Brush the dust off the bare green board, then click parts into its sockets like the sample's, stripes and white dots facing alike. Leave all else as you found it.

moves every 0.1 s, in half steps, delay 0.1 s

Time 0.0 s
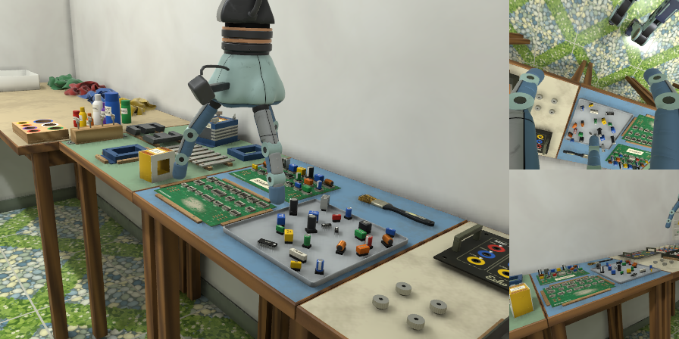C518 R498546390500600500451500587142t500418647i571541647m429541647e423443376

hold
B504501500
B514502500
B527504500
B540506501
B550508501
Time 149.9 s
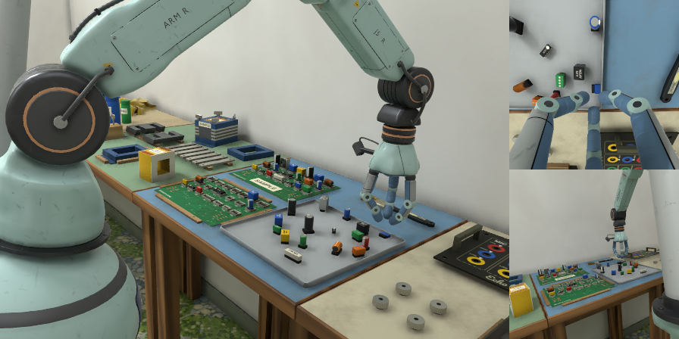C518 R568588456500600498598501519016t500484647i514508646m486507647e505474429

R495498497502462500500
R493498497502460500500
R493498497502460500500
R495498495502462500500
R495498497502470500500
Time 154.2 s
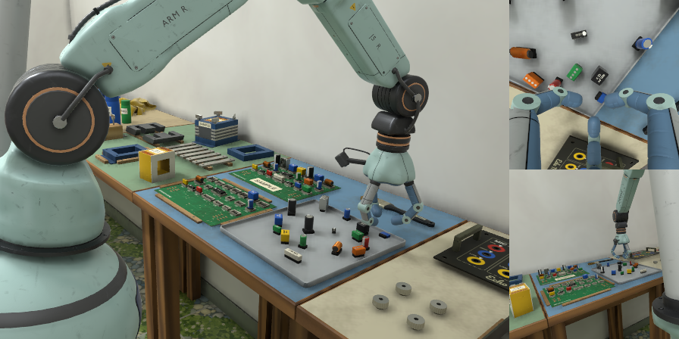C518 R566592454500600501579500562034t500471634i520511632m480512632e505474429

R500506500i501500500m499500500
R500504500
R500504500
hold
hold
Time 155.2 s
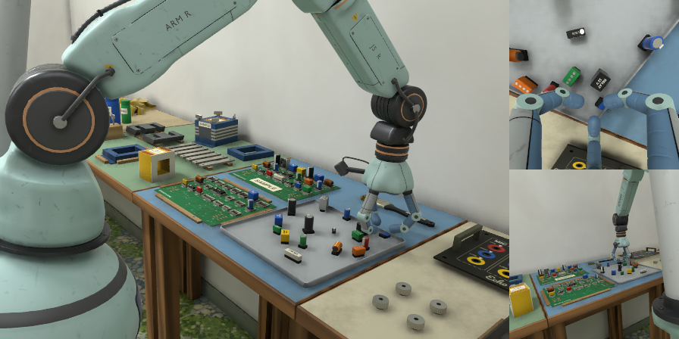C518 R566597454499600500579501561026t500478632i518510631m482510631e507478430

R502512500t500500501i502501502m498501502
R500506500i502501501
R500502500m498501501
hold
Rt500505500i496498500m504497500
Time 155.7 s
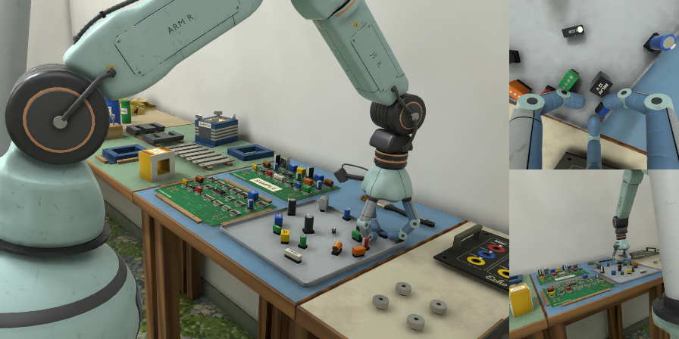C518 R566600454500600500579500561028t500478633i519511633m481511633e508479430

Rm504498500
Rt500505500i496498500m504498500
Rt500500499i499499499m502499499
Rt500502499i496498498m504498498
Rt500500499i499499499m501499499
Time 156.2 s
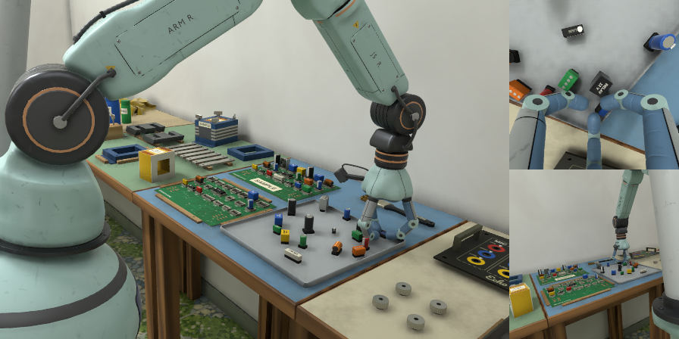C518 R566600454500600500579500561018t500483632i515508632m485508632e508479430

Rt500502499i496498498m504498498
hold
Rt500502499i495498498
hold
hold
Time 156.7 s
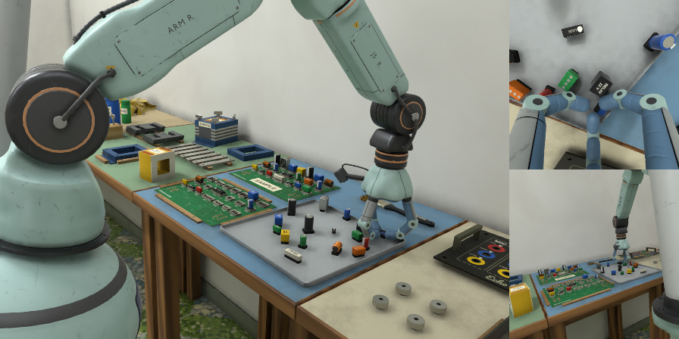C518 R566600454500600500579500561015t500486631i515507632m485507632e508479430

Rm505499498
hold
R500502500
hold
Rt500498502i499502500m501501500
Ri498502501m501502501
R500498500t500499502m502502501
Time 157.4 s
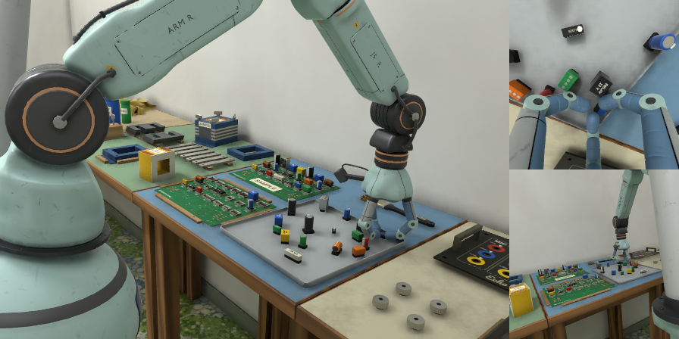C518 R566600454500600500579500561016t500485631i515507632m485507632e508479430

R500496500
R500494500
R500492500i498500499m502500499
R500488500
R500488500i497500499m503500498
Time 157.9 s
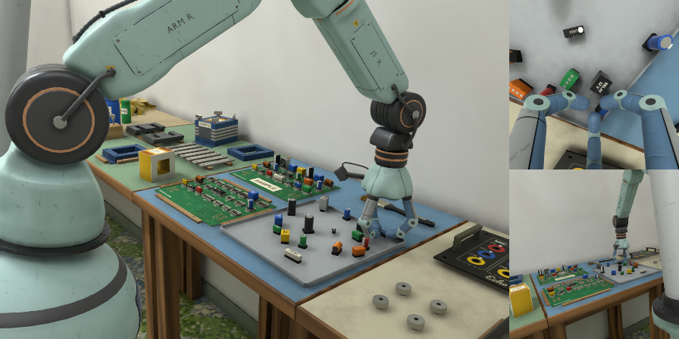C518 R566598454500600500579500561017t500484633i515509634m485509634e507478430

hold
Ri497499498m503499498
Rm503499498
hold
Ri496499498
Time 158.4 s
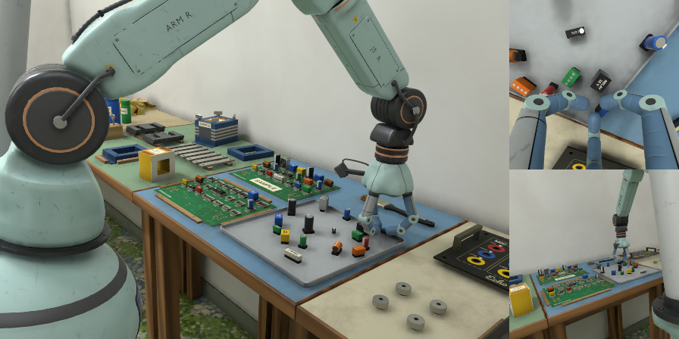C518 R566597454500600500579500561017t500485633i515508633m485508633e507477430

hold
R500492500m504499498
R500480500i496499497
R494464501500502500500m504499497
R484452503500508500500i495499497
R463452509500518500500
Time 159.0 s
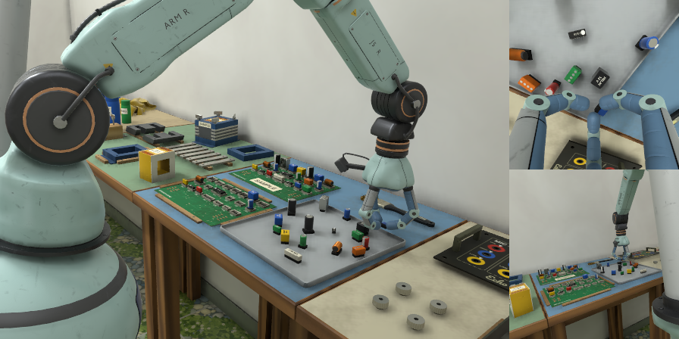C518 R565591455500600500580500560016t500485633i515508633m485508633e503472429

R433464514500530500500m505500498
R414478517500540500500
R402490521500544502500
R398498522500546502500
R400500522500546500500i494499497m506500497
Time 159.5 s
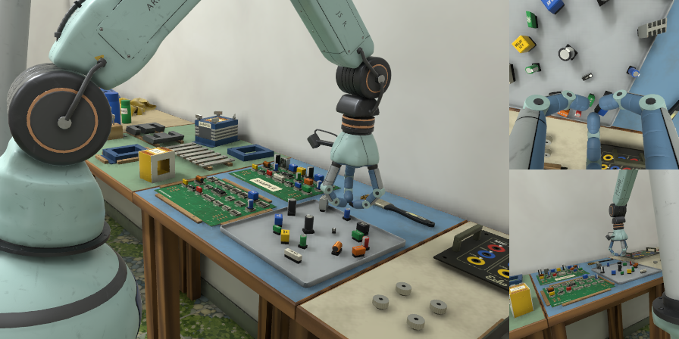C518 R544585459500600500595500531016t500485633i515508633m485508633e490460429

R398498522500548500500
R398498520500548502500
R398498520500548502500i494500497
R400500522500548502500
R398500522500548502500i493500497m507499497
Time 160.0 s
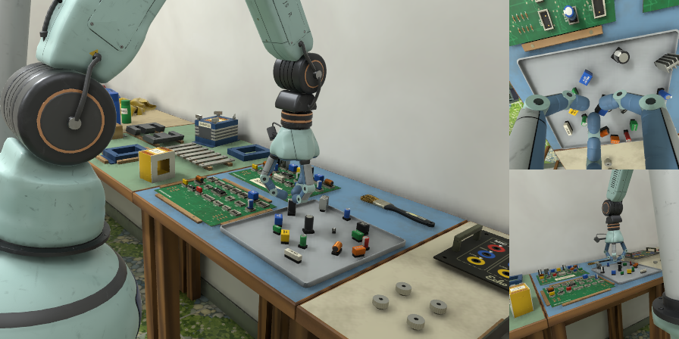C518 R516585464500600500599500486017t500485633i515508633m485508633e477452429

R400500522500546502500
R400498522500546502500
R400500520500548500500m507499496
R404504519500546500500
R410510520500542502500m508499496
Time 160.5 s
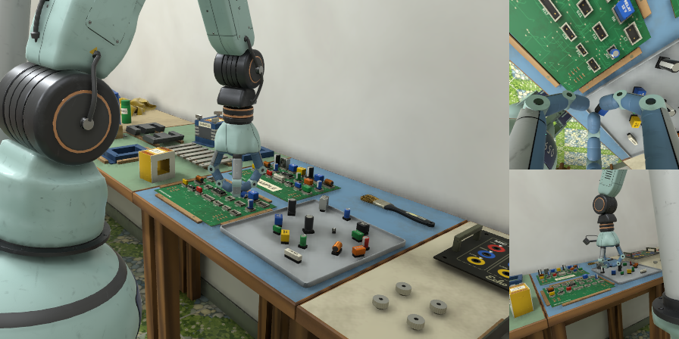C518 R489585470501600500584500445017t500485633i515508633m485508633e466448430

R424520518500536502500i492499496
R441534512500528502500
R461540509500518502500
R478536504500510502500
R492524501m508499495
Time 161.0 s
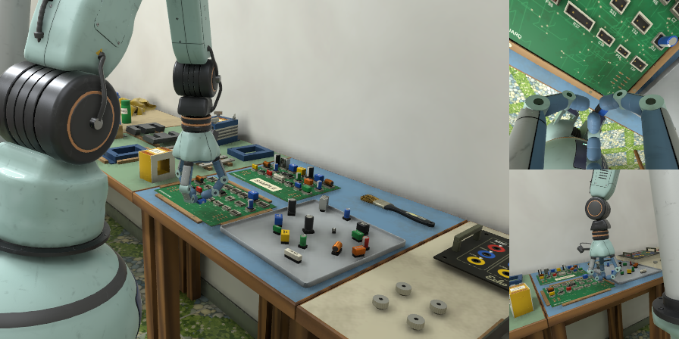C518 R472592473500600500567500425017t500485633i515508633m485508633e465451439

R498512500
Ri491499496m509499495
Ri491499495
hold
R502502500
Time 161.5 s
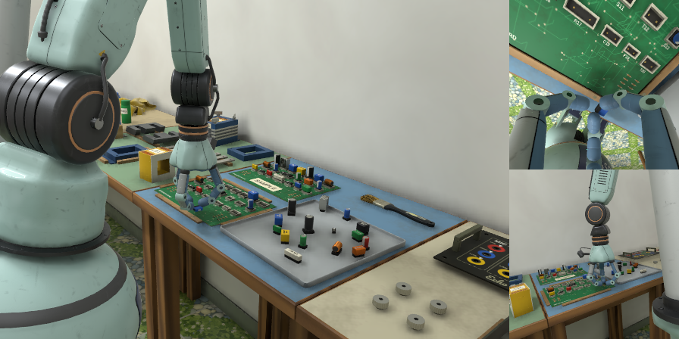C518 R472595473499600500566501425017t500485633i515508633m486508633e465452440

R502510500500502500500
R502518498502502500500i490499495
R500520498i490499494m509498495
R500518500t500494500i495502495m504502496
Rt500490500i500504495m500504496
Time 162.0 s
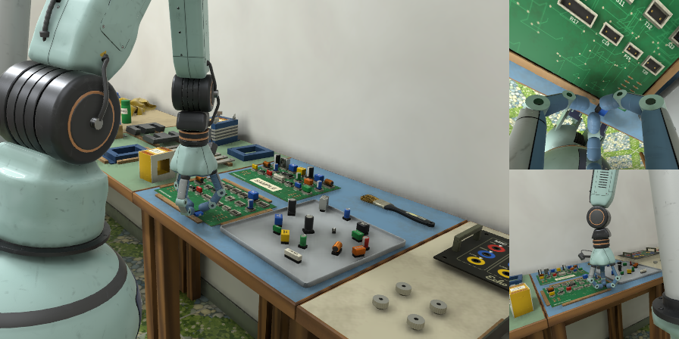C518 R472598473500600501565501424017t500484633i515508633m485508633e467455444

R500504500i501505496m499505496
Ri502504497m498504497
Ri503503499m497503499
Ri505500502m495501502
Ri505499504m495500504
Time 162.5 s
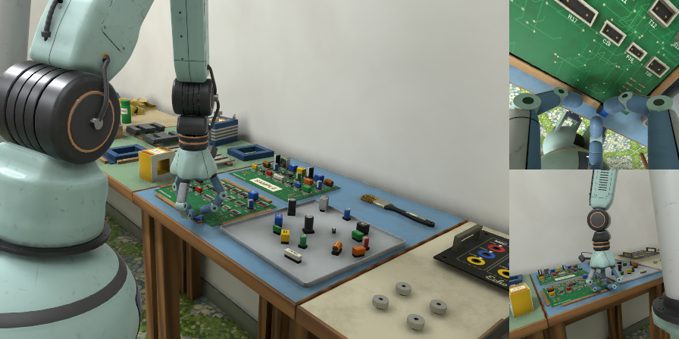C518 R472599473500600501565501424030t500475633i517514629m483513629e467455444

hold
R500498500m498499502
hold
R500498500
R500494500
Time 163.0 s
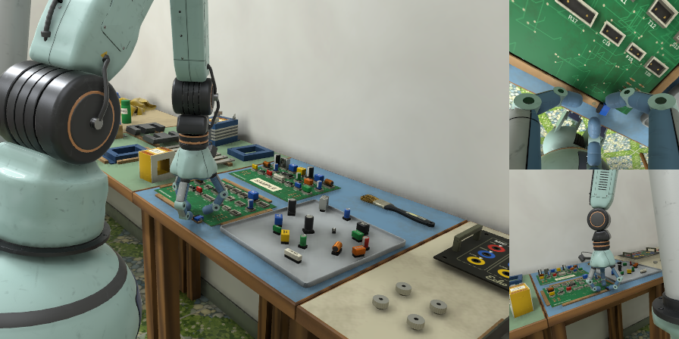C518 R472599473500600501565501424034t500474633i521513632m478513633e467455444

R500486500
R500478500
R500474500
R500468500
R500468500
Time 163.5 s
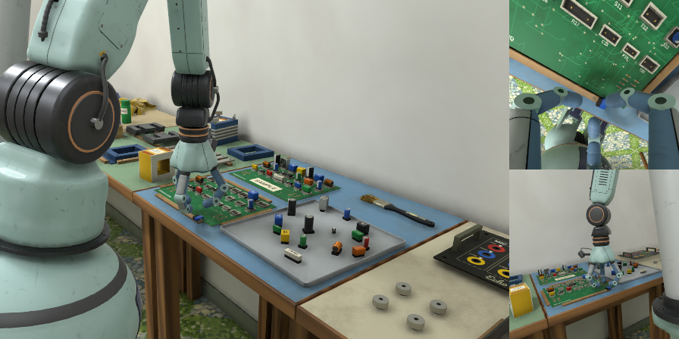C518 R472594473500600501565501424034t500474633i521513632m478513633e465451438

R500480500
hold
R500500500
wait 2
R500498500
R500494500
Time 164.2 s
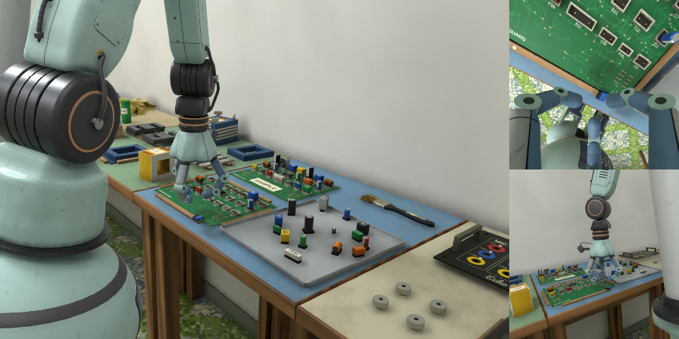C518 R472590473500600501565501424034t500474633i521513632m478513633e464449436

hold
hold
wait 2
Rt500494506i506503506m494503506
Rt500477514i521512514m479512514
Rt500461515i534519515m467519515
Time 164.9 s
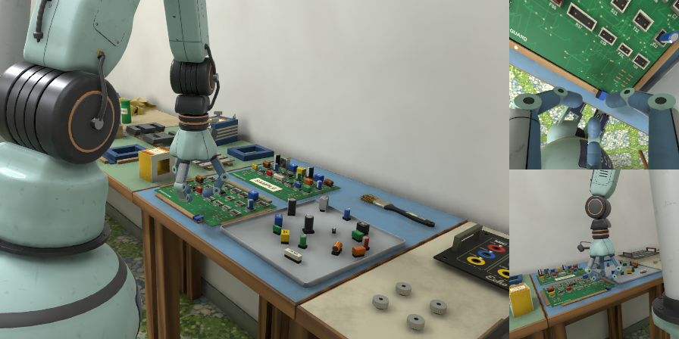C518 R472589473500600501565501424041t500471636i524514636m475514636e463449435

Rt500453507i539522508m462522508
Rt500466500i531518501m469518501
Rm482511498
Rt500494498
hold
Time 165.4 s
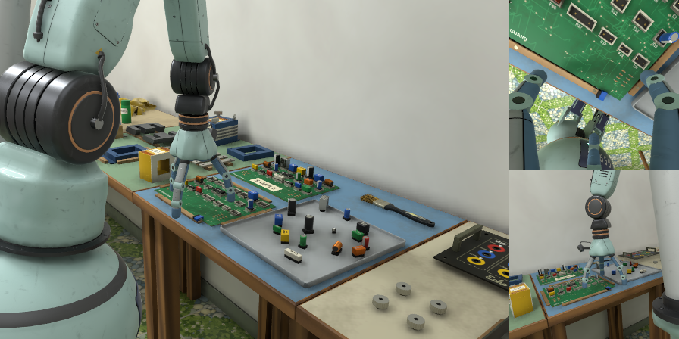C518 R472589473500600501565501424142t500419647i570541647m430540647e463449435

Rt500499500
R500494500500498498500t500513501i490494500m510494500
R500482500500492498500t500514501
R502476498500478500500i491495499m508495499
R504480497498462500500t500506499i492495499m508495499
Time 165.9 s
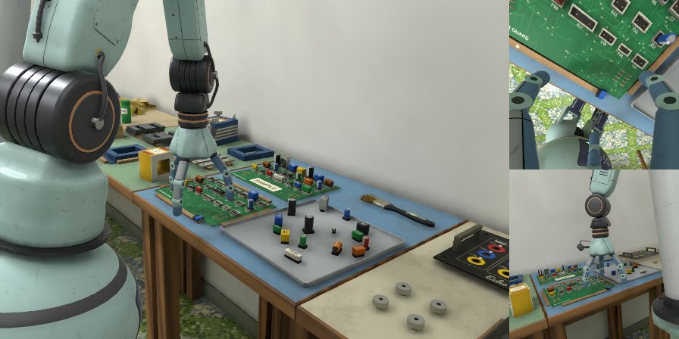C518 R472587473500600501569501428125t500431647i562536647m439536648e462447432

R504488497498450498500t500504499i491495499m509495499
R502494498500440498500t500504500i490494500m510495500
R501496496500436498500t500506500i489494500m510494500
R503498495497434496500t500507500i489494500m511494500
R505500495499432496500t500508500i489494500m510494500
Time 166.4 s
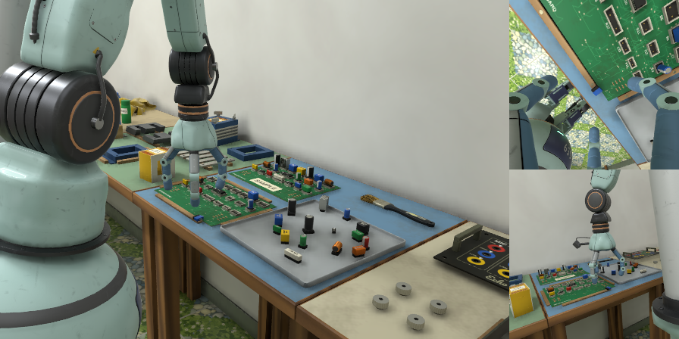C518 R473584472502600500596498472099t500438647i548528647m452528647e461446430

R503502495500434498500t500508500i490494500m510494500
R503500495500434498500t500508500i490494500m510494500
R504500497500434498500t500508500i490494500m510494500
R503500495502434498500t500508500i490494500m510494500
R503500495502434498500t500511500i490494500m510494500
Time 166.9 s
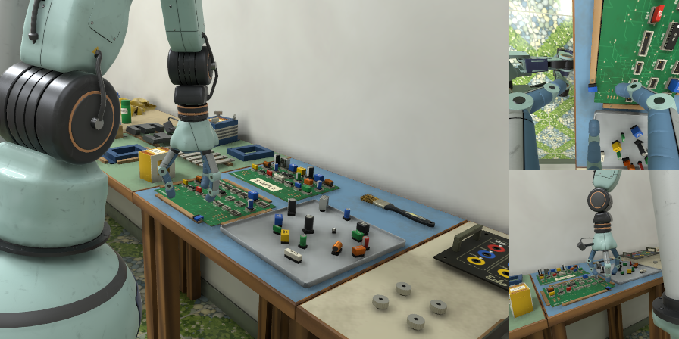C518 R474584471504600502594495535068t500451647i533519647m467519647e461446429

R503500495502434498500t500512500i490494500m511494500
R503500495502434498500t500512500i496497500m505497500
R503500495502432498500t500513500i496497500m505497500
R503500495502432498500t500513500i497499500
R503500495502434498500t500503498i494497498m506496498
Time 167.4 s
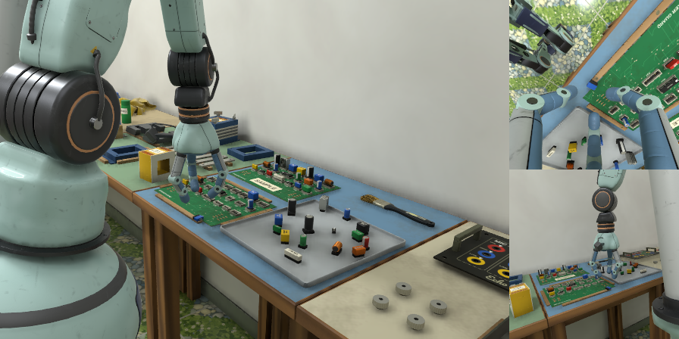C518 R475584470504600507554492584040t500469647i523513647m477513647e461445427

R503500495502434500500t500504500i498499500m501499500
R505500495502432500500t500503499i497498499m504498499
R505500495502432500500t500507499i494497498m506497498
R503500495502432500500t500501500i499500500m501500500
R503500495502432500500i503502501m497502501
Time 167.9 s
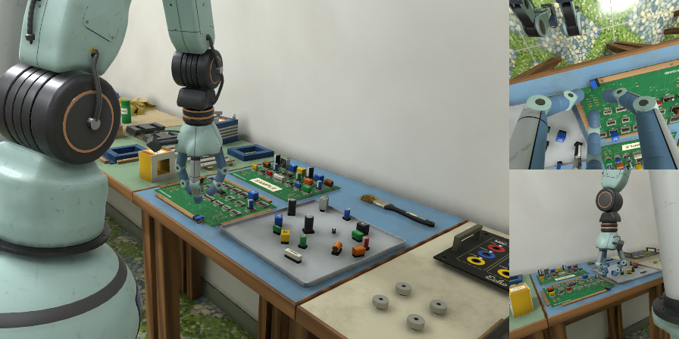C518 R476584468499600510494490599025t500477646i517510645m484510645e462445426

R503500495502434500500
R505502495502434502500
R504506497502438502500
R504514497502446502500
R502520498502460500500
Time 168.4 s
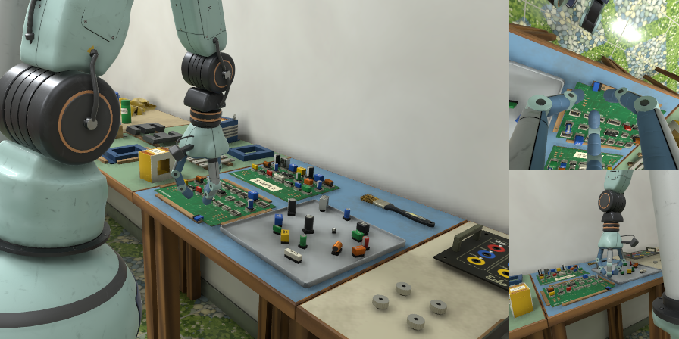C518 R476585467493599510439488579032t500476646i521512646m480512646e464446427

R502528498500474500500
R502524500500488500500
R502510500500496500500
R500500500
hold
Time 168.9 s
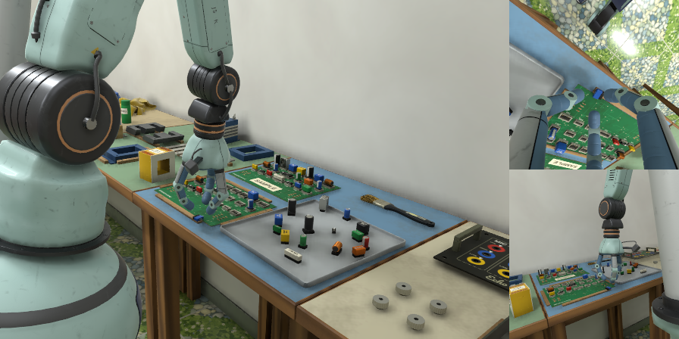C518 R477590467491599509427488567032t500476646i521512646m480512646e467448431

hold
R500516502
R500532502
R500536502
R500530500
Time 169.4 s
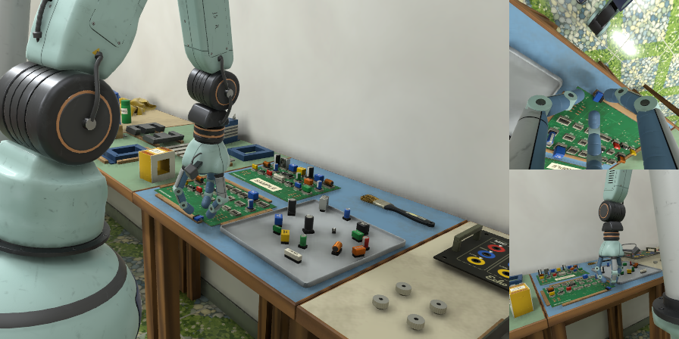C518 R477594467491599508427488567032t500476646i521512646m480512647e471452435

R500518500
R500506500
Rt500502501i496498500m504497500
R498506502
Rt500502501i496498500m504497500
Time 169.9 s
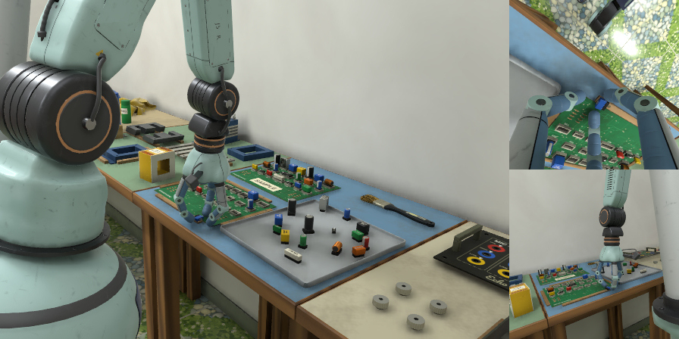C518 R477597467492599508427488567028t500478645i519512646m481511647e472453437

Rt500502501i496497500m504498500
Rt500502501
Rt500502501
Rt500500502i499500500
Rt500499500i495498498m505497498
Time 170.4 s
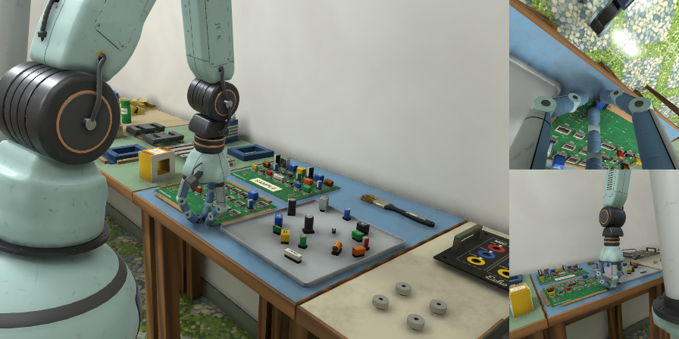C518 R477597467492599508427488567019t500483645i516509647m484509647e472453437

Rt500501499i493496496m508496496
hold
Rt500503500i492497497m508497497
Rt500502500
hold
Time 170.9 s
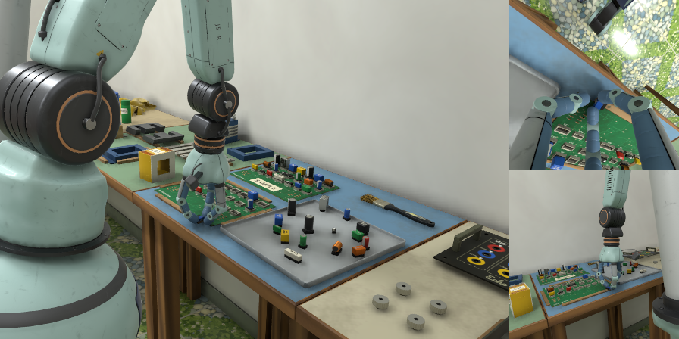C518 R477598468492599509427488567015t500486644i515506646m486505646e472453437

hold
hold
hold
R500500500
R500496500
R500494500
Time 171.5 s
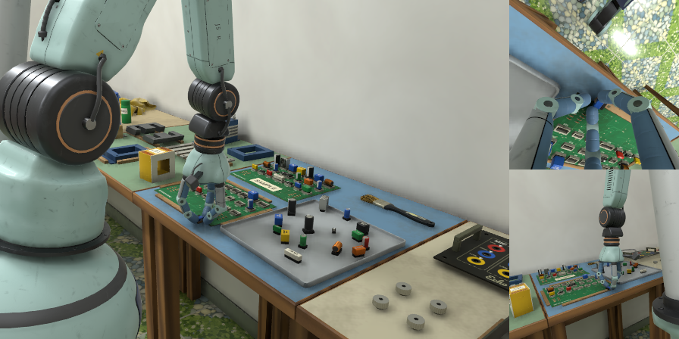C518 R477597468491599509427488567014t500486644i515506646m486505646e472453437

R498492500
R498490500
R500488500
R500490500
R500494500
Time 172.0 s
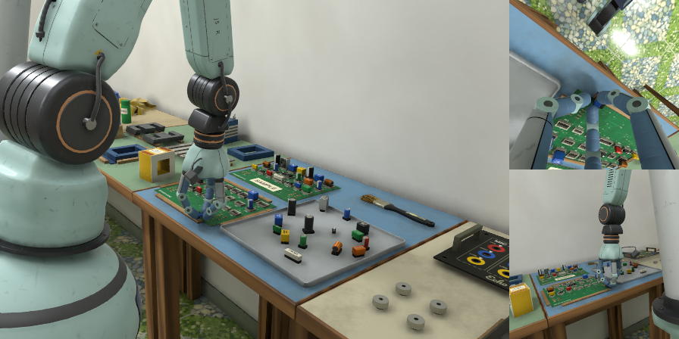C518 R477595468491599509427488567012t500486644i514506646m487504646e470451435

hold
hold
hold
R500486500
R500468500
R500454500497500496500
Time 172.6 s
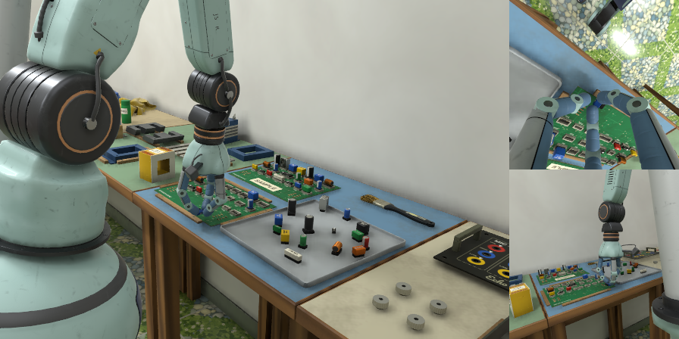C518 R477591468491599509427488567012t500486644i514506646m487504646e468449432

R498450502493498493500
R495460509485494484500
R495478515475492474500
R496492521470492467500
R494498521467492461500
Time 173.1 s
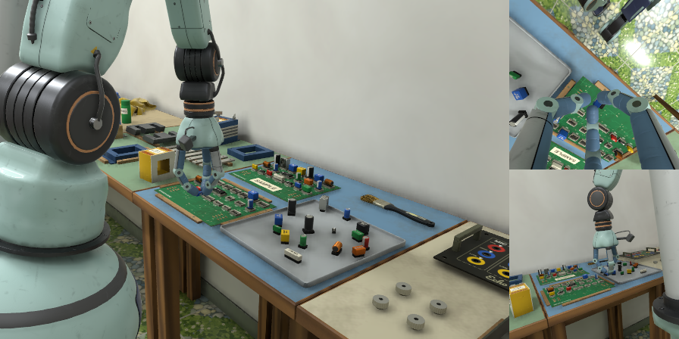C518 R476582470510599491423513563012t500486644i513506646m487504646e460446431

R494502521468492457500
R494502521468490455500
R494502521468490455500
R494504521468490455500
R493504519470490457500
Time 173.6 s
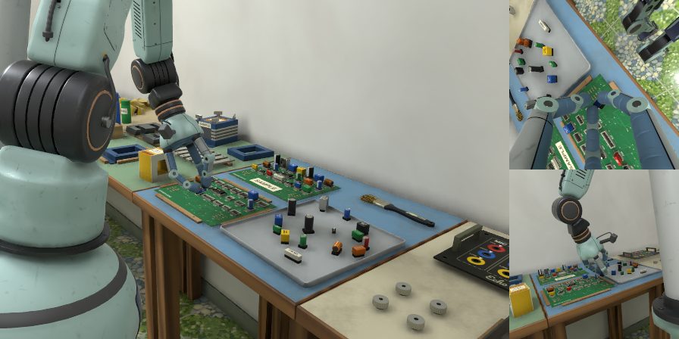C518 R475582475550580466434560545012t500486644i513506646m487504646e452457454

R493504519472490454500
R493504519472490454500
R493506518472490454500
R495512515476492458500
R496518513479492463500
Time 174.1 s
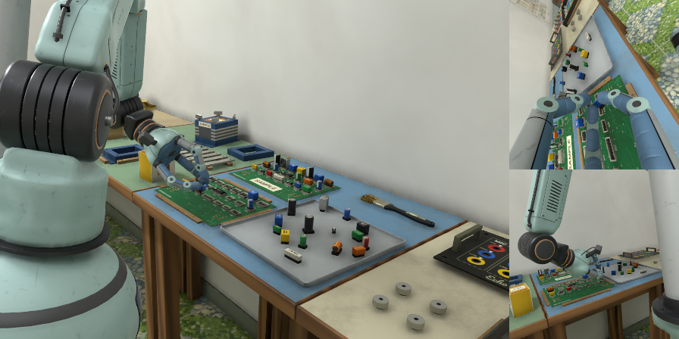C518 R474583480579542456464591521012t500486644i513506646m487504646e440477476

R497530509485494474500
R499540504491496485500
R500540502
R500534500500500498500
R500520498
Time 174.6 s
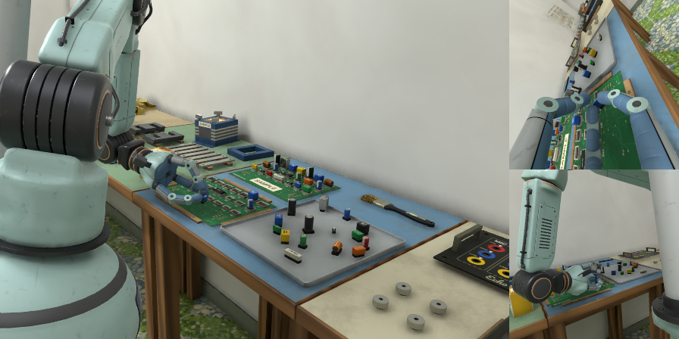C518 R474591481585527455476596513012t500486644i513506646m487504646e436493484

hold
hold
hold
R500504502
R498508502
R498510500
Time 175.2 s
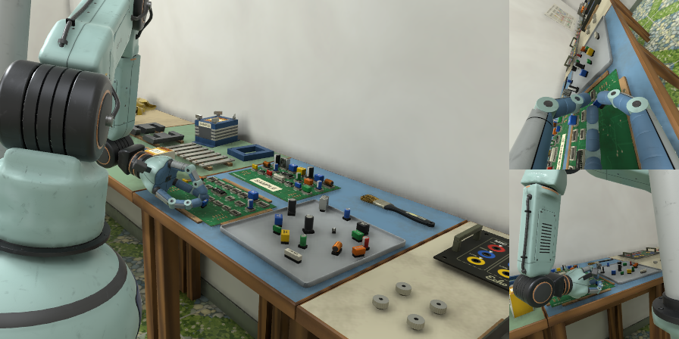C518 R474593481585527455476596513012t500486644i513506646m487504646e436494485

R498510500500500502500
R498508500
R498506500
R498506500
hold
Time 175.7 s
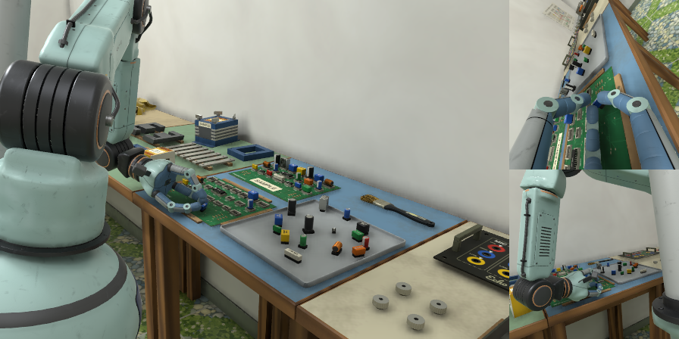C518 R474595481585528455475596513012t500486644i513506646m487504646e435496486

R498502500
R498502500
R498502500
hold
Ri494499498
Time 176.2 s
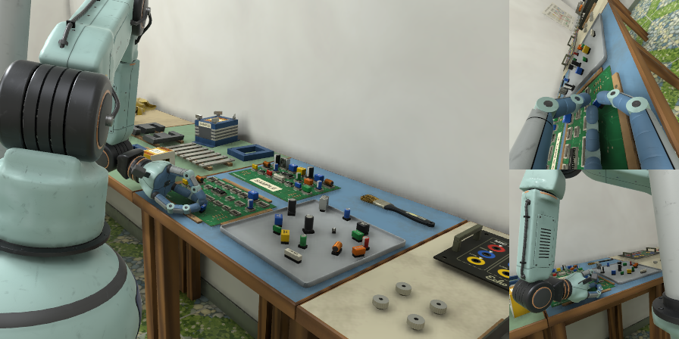C518 R473595481585528456475596513012t500486644i513505645m487504646e435496486

hold
Rt500498502i501503501m499504501
Ri501504501m499505501
Rt500498502i501504501m498506501
Rt500492501i508509502m493506501
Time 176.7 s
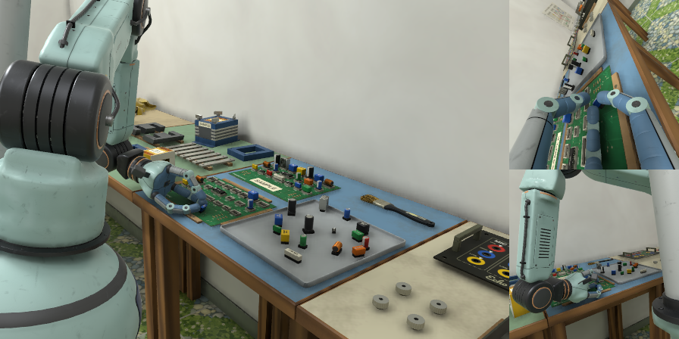C518 R473595481585528456475596513014t500484646i513506646m487508646e435496486

Ri510509501m493503500
Ri510510501m493503500
R498502500i509510501m495503500
Ri507509501
Ri505509502
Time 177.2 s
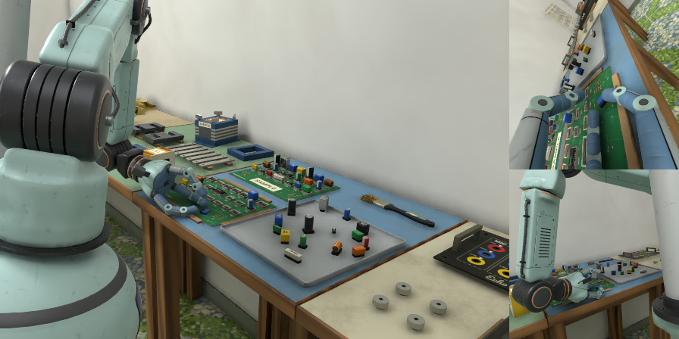C518 R473595481585528455475596513031t500477647i522510646m480510646e435496486

Ri503508502m498503501
Ri502508502
Rm499504501
Ri501508502
R496500503i500508502
R487494508
R480488512i499508501
R474484515i498505500m501500500
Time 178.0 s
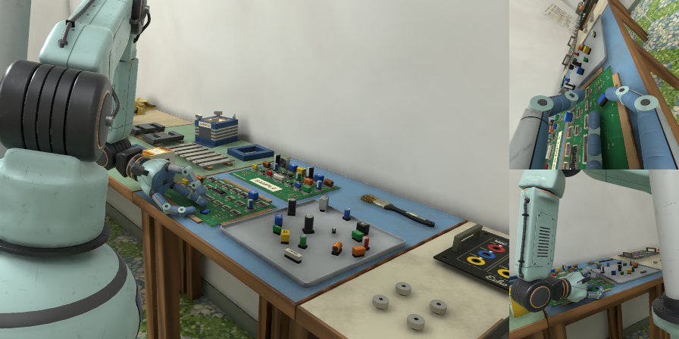C518 R471594482585528455475596513035t500477647i523516648m479514647e433495485

R478474512i498499499m501498500
R483458509i498494499
R491448506i499493499m501498500
R498446502503500504500i499495499
R502456500506500513500
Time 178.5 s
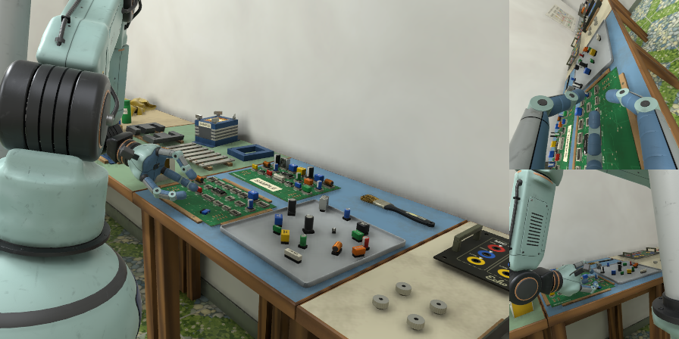C518 R467584485585529456475596514032t500477647i521513647m480512647e432486481

R505472495513500526500
R509490494518500535500
R511500494524500542500
R513506494525502546500
R513506494525502548500
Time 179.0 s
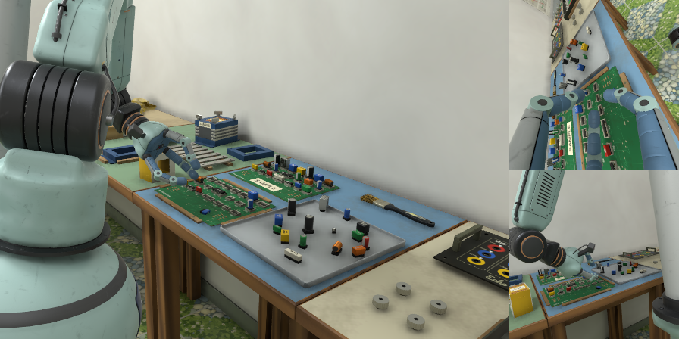C518 R468580484572559463448581528031t500477647i520512647m480512647e441466466

R513506494525500548500
R513506492525500548500
R513508492525500548500
R513508494527500548500
R513508492527500548500
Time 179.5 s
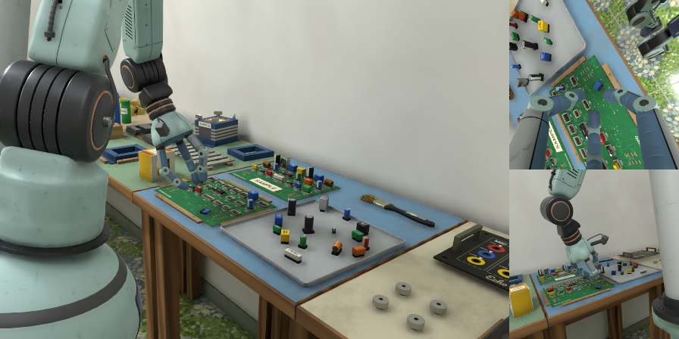C518 R471583482536591481419541542031t500477647i520512647m480512647e455452446

R511508492525500546500
R511508494521500539500
R510506498515500528500
R506504499509500519500
hold
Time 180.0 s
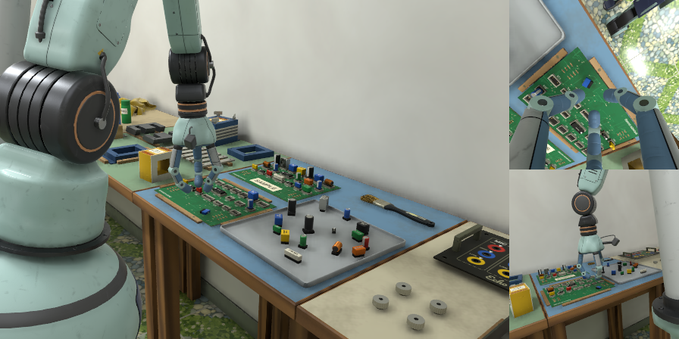C518 R473585482503600499412503547031t500477647i520512647m480512647e462449437

hold
hold
Rt500498501i502501501m498501501
Rt500485504i513507504m487507504
Rt500464505i531518505m469518505
Rt500453500i543525500m457525500
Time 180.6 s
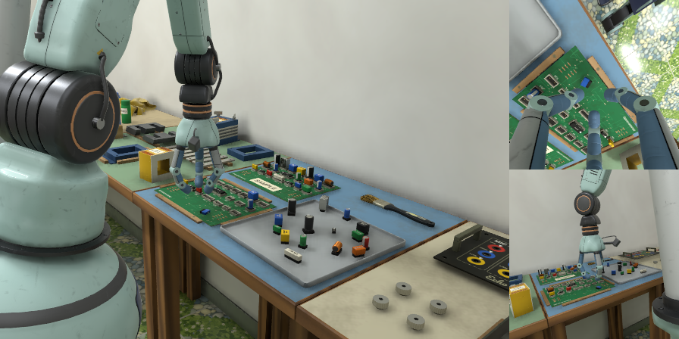C518 R473586481501600500411500546047t500468650i527516649m473515650e462450437

Rt500458496i538522496m461522496
Rt500474494m476514494
hold
hold
Rt500499500
